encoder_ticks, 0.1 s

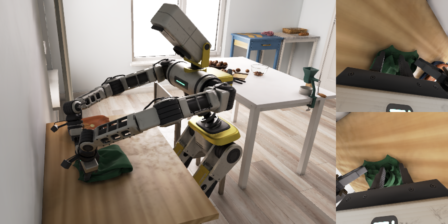R joints 72 17 -74 57 -91 73 40, 573 -42 31, 3 42 -91, -8 -90 -42, 39. L joints 96 18 -126 58 -41 51 26, 580 84 30, 5 -42 -91, 11 -90 42, 38. Torso joints 293. Base. Camera 743 1041 710, -44 -80 -41, -88 47 3
2868,2243,1202,2700,1013,2873,2504,39,3136,2253,616,2707,1586,2630,2344,38,293,0,0,2048

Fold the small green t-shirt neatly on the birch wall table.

2867,2236,1201,2693,1013,2872,2503,31,3132,2251,617,2704,1585,2628,2343,30,293,0,0,2048
